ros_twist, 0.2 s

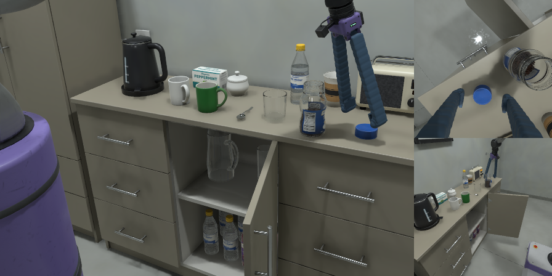R 966 -397 881, 24 -19 -95, 62 78 0, 110. Camera -307 -663 1386, 76 49 -42, 52 -85 -6

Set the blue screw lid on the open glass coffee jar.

twist: {linear: {x: 0.021, y: -0.023, z: -0.084}, angular: {x: 0.00, y: 0.00, z: 0.00}}
gripper: {position: 0.110}
